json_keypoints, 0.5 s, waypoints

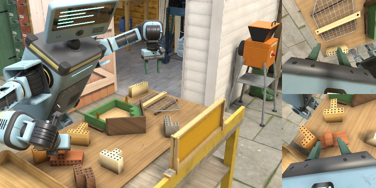R 394 -455 94, -32 63 -70, 89 46 1, 53. L 452 232 161, 0 0 -100, -72 -69 0, 53. Base. Camera 1091 -1177 754, -41 81 -42, 90 45 -1
{"right": {"points": [432.6, -530.6, 178.8, 361.3, -471.8, 94.0, 425.9, -438.1, 94.4]}, "left": {"points": [451.6, 232.0, 281.0, 424.9, 206.9, 161.0, 478.1, 257.4, 161.1]}, "base": [0.0, 0.0, 0.000]}

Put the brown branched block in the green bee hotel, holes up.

{"right": {"points": [418.8, -504.9, 143.2, 346.9, -446.5, 58.6, 411.5, -412.7, 58.4]}, "left": {"points": [451.8, 232.2, 281.0, 425.1, 207.1, 161.0, 478.3, 257.7, 161.0]}, "base": [-0.2, 0.0, 0.000]}
